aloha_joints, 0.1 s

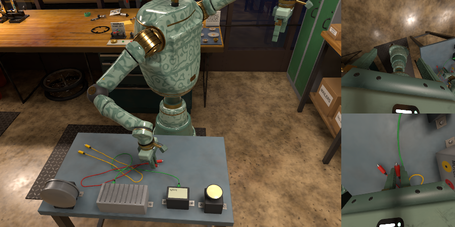R joints -37 49 29 109 84 -90 5, 248 -518 55, 14 3 -99, 31 -95 1, 12. L joints 126 20 -106 69 161 -120 88, 511 133 478, 0 0 -100, 0 -100 0, 110. Torso joints 434. Base. Camera 723 -1021 937, -45 61 -65, 83 56 -4
[2.208, 0.354, -1.850, 1.213, 2.815, -2.102, 1.537, 1.00, -0.645, 0.860, 0.498, 1.905, 1.469, -1.570, 0.096, 0.11, 0.434, 0.000, 0.000, 0.000]

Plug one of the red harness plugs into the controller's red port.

[2.207, 0.354, -1.850, 1.213, 2.814, -2.102, 1.537, 1.00, -0.680, 0.845, 0.550, 1.914, 1.459, -1.578, 0.250, 0.00, 0.434, 0.000, 0.000, 0.000]
